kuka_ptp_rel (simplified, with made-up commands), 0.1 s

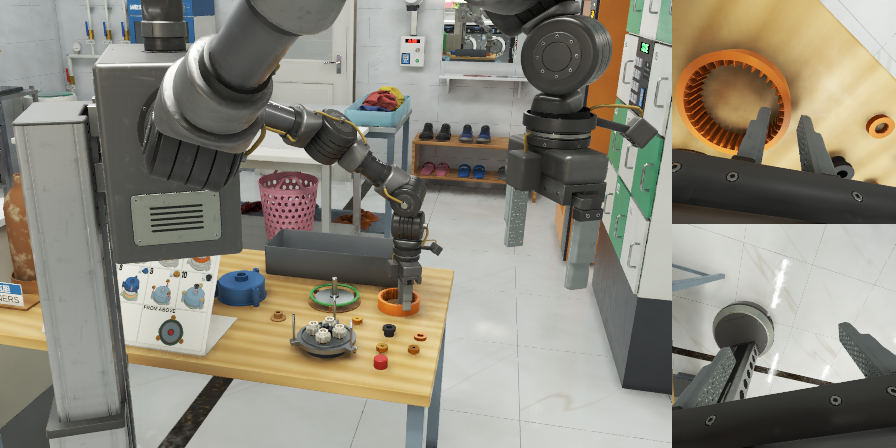R joints -19 131 19 112 -69 33 132, 416 -478 505, 0 0 -100, 0 -100 0, 110. L joints 70 22 -119 45 -50 10 -63, 594 346 38, 0 0 -100, -8 -100 0, 30. Torso joints 894. Base. Camera 30 -1045 765, 25 91 -33, 96 -26 1

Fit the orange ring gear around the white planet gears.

R: PTP_REL {A1 -0.06, A2 0.04, A3 0.02, A4 -0.05, A5 0.02, A6 0.02, A7 0.00}
L: PTP_REL {A1 -0.05, A2 -0.18, A3 -0.09, A4 -0.41, A5 0.02, A6 0.24, A7 -0.10}
